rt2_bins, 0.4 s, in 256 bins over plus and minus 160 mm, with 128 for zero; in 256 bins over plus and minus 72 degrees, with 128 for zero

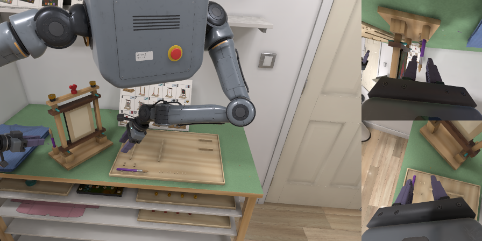R 123 75 938, 27 49 -83, 96 -13 24, 46. L 311 410 929, 41 -81 -41, 89 45 0, 26. Base. Camera -728 248 1593, 75 -40 -52, -44 -90 5

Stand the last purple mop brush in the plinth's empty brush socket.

0 96 103 111 122 150 94 129 128 128 128 128 128 128 184 128 128 128
